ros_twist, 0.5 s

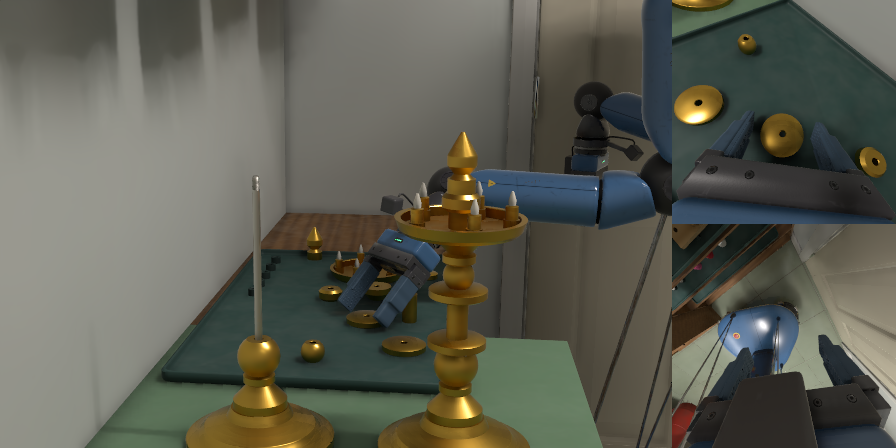R 272 -215 843, 0 0 -100, 0 -100 0, 94. L 421 436 810, 32 63 -71, 89 -46 0, 80. Base. Camera -180 1589 1230, 48 -85 -22, -87 -49 0

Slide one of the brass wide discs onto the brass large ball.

right_twist: {linear: {x: 0.000, y: 0.000, z: 0.000}, angular: {x: 0.00, y: 0.00, z: 0.00}}
right_gripper: {position: 0.094}
left_twist: {linear: {x: -0.001, y: 0.000, z: -0.004}, angular: {x: 0.00, y: 0.00, z: 0.00}}
left_gripper: {position: 0.048}
cmd_vel: {linear: {x: 0.000, y: 0.000}, angular: {z: 0.000}}
